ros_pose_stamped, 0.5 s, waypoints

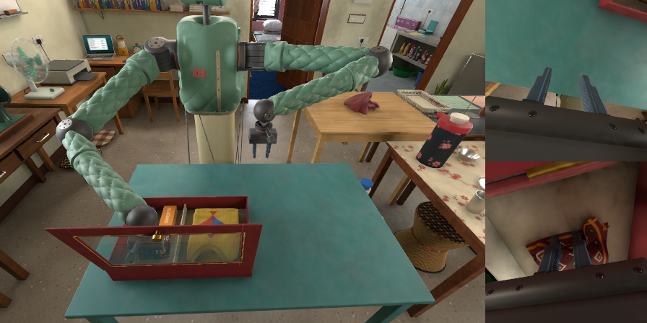R 876 -184 19, 0 -9 -100, 0 -100 9, 20. L 538 237 214, 0 0 -100, 0 -100 0, 45. Base. Camera 1319 102 813, -77 6 -63, 5 100 3
right_pose: {position: {x: 0.8763, y: -0.1845, z: 0.0195}, orientation: {x: 0.999, y: -0.001, z: -0.001, w: 0.046}}
right_gripper: {position: 0.0196}
left_pose: {position: {x: 0.5382, y: 0.2372, z: 0.2137}, orientation: {x: 1.000, y: 0.000, z: 0.000, w: 0.001}}
left_gripper: {position: 0.0447}
base: {forward: 0.0000, left: 0.0000, turn_left: 0.000}

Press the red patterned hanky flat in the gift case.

right_pose: {position: {x: 0.8765, y: -0.1914, z: 0.0202}, orientation: {x: 0.999, y: -0.001, z: 0.000, w: 0.042}}
right_gripper: {position: 0.0346}
left_pose: {position: {x: 0.5380, y: 0.2371, z: 0.2138}, orientation: {x: 1.000, y: 0.000, z: 0.000, w: 0.001}}
base: {forward: 0.0001, left: 0.0000, turn_left: 0.000}
